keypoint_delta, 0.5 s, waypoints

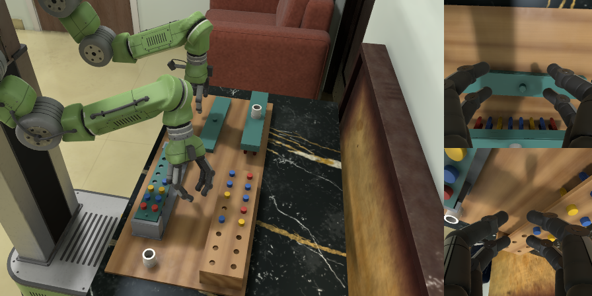R -43 760 645, 20 91 -37, 87 0 49, 22, tips 18 -19 146, 18 19 146, -18 18 146, -18 -19 146. L -53 774 1043, 0 100 0, 18 0 98, 71, tips 18 43 146, 18 -43 146, -18 -43 146, -18 43 146. Base. Camera 1597, 2 69 73, 100 -4 0

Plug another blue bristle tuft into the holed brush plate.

R573511445498500498506500503t500499500i500500500m500501500r500499500 L499500500502499504500500495t500501500i500500500m500499500r500500500 B500500500
